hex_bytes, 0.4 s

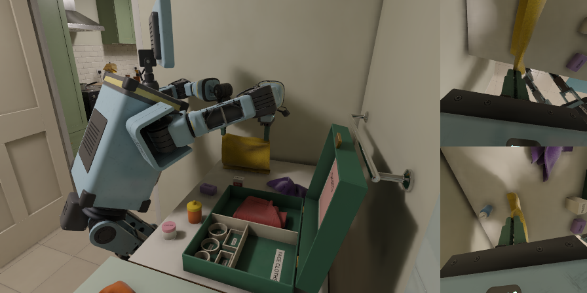R 220 396 1140, -1 100 1, -36 0 -93, 4. L 15 393 1219, 1 100 0, -34 0 -94, 4. Base. Camera 1389, 0 36 93, 100 0 0

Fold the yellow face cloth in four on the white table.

7FB6FA553800800800F257FF70454C800800800F27800800800
